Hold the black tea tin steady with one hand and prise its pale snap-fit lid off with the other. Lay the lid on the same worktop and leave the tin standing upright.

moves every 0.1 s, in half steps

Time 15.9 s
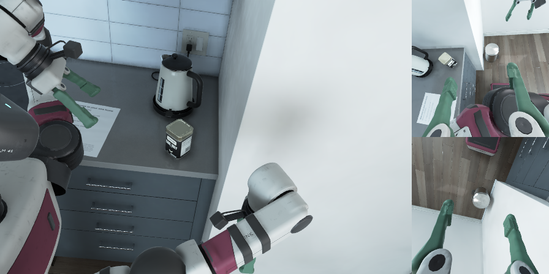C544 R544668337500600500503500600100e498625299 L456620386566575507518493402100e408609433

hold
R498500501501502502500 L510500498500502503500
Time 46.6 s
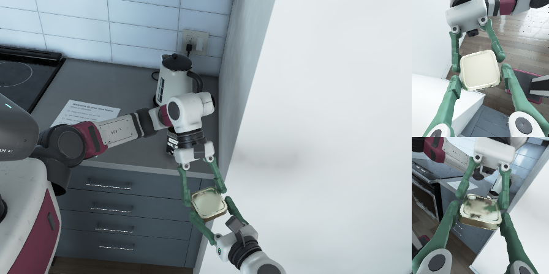C544 R524664358453521586588500548080e497668288 L521662363532573440412500453080e478665428

L499500498500500500490
hold
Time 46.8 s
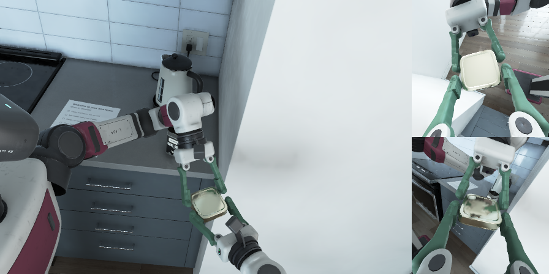C544 R524664358453521586588500548080e497668288 L521662363532573440412500453080e478665428

hold
hold
hold
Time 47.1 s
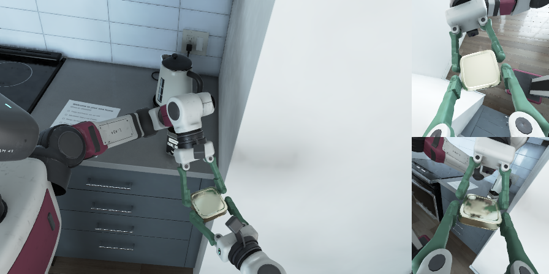C544 R524664358453521586588500548080e497668288 L521662363532573440412500453080e478665428

hold
R500500500500500500520
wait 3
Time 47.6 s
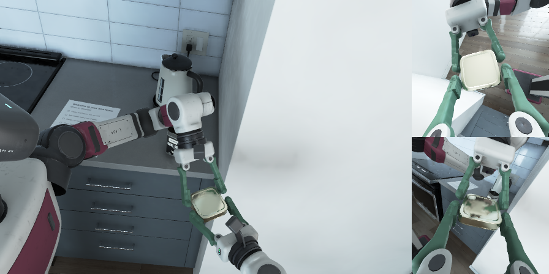C544 R524664358453521586588500548080e497668289 L521662363532573440412500453080e478665428

hold
hold
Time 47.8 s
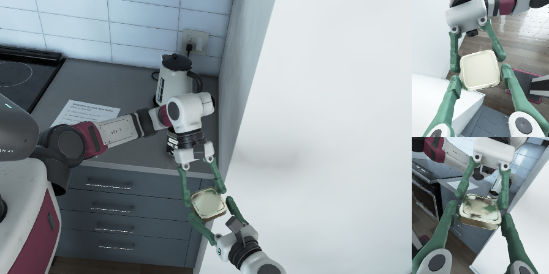C544 R524664358453521586588500548090e497668289 L521662363532573440412500453080e478665428

hold
hold
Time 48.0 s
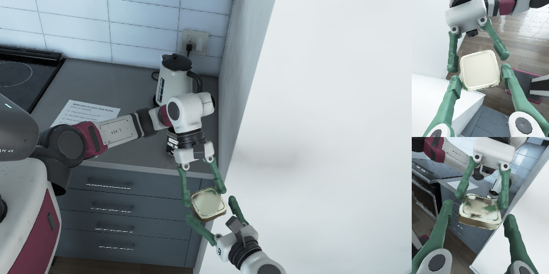C544 R524664358453521586588500548100e497668289 L521662363532573440412500453080e478665428

R504498492
R511494480
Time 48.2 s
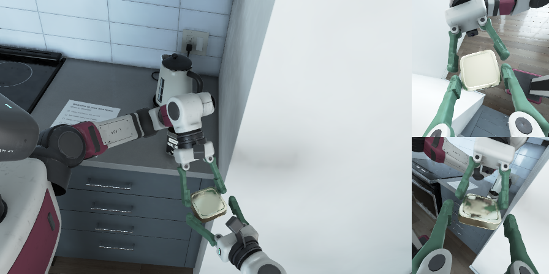C544 R524664357453521586588500548100e497668288 L521662363532573440412500453080e478665428

R519490465 L496506508500502503500
R524488451 L489518520501504509500
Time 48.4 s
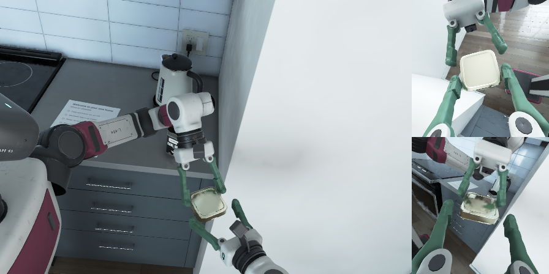C544 R526663354453521586588500548100e498666286 L521663363531573439412499453080e477665429

R524488451 L476530536499506516500
R520490462 L463542555498506521500
